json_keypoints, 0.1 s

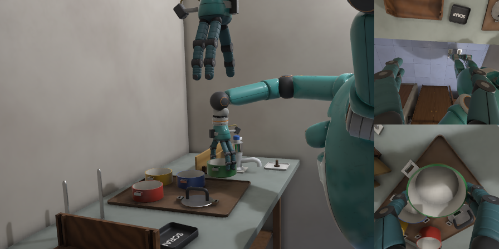R 522 -194 103, 0 -1 -100, -78 63 -1, 105, tips 0 -61 146, 12 60 147, -12 61 147. L 302 409 451, 0 0 -100, 0 -100 0, 126, tips 0 75 145, 12 -74 147, -12 -74 147. Base. Camera 58 1067 454, 43 -89 -15, -90 -42 -4
{"right": {"points": [522.1, -193.0, 222.8, 570.9, -233.5, 103.4, 473.9, -155.2, 102.2], "thumb": [0.0, -61.2, 146.4], "index": [11.5, 60.3, 147.2], "middle": [-11.5, 60.7, 146.9]}, "left": {"points": [301.9, 409.0, 571.1, 302.0, 336.2, 450.9, 302.0, 482.3, 451.2], "thumb": [0.0, 75.1, 145.5], "index": [11.5, -74.1, 146.5], "middle": [-11.5, -74.1, 146.5]}, "base": [0.0, 0.0, 0.000]}

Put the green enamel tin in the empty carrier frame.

{"right": {"points": [532.1, -205.5, 271.5, 572.8, -243.8, 151.9, 491.9, -169.7, 151.0], "thumb": [0.0, -44.6, 147.8], "index": [11.5, 47.9, 148.6], "middle": [-11.5, 47.3, 148.2]}, "left": {"points": [302.1, 409.0, 570.8, 302.1, 336.1, 450.7, 302.2, 482.2, 451.0]}, "base": [0.0, -0.1, 0.000]}
